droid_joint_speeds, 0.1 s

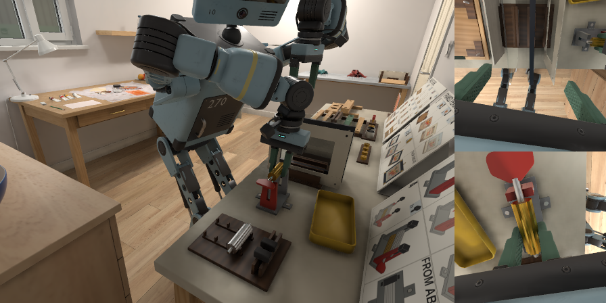R joints -38 143 61 103 -73 74 -44, 500 -195 98, -6 -1 -100, -97 -22 6, 23. L joints 145 13 -86 94 -65 97 -97, 433 0 288, 0 0 -100, 0 -100 0, 110. Torso joints 371. Base. Camera 806 -724 421, -62 66 -42, 72 69 3

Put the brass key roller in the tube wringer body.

[-0.06, -0.04, -0.09, 0.12, -0.24, -0.26, 0.11, 1.00, 0.00, 0.00, 0.00, 0.00, 0.00, 0.00, 0.00, 0.00, 0.000, 0.000, 0.000, 0.00]
